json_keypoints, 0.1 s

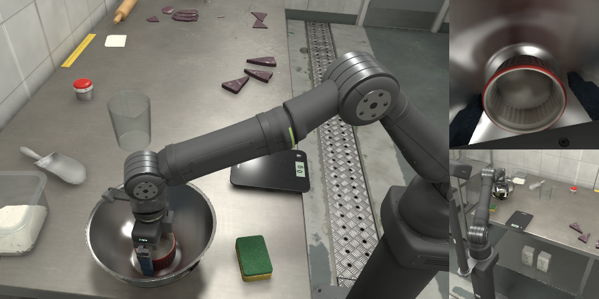R 698 210 893, -1 0 -100, 0 -100 0, 110. Camera 540 644 1581, 3 -75 -66, -99 -9 5
{"arm": {"points": [698.8, 209.4, 1013.4, 697.9, 274.7, 893.6, 697.7, 144.7, 893.3]}}

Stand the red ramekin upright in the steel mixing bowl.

{"arm": {"points": [698.8, 209.3, 1016.4, 697.9, 274.7, 896.6, 697.7, 144.7, 896.3]}}
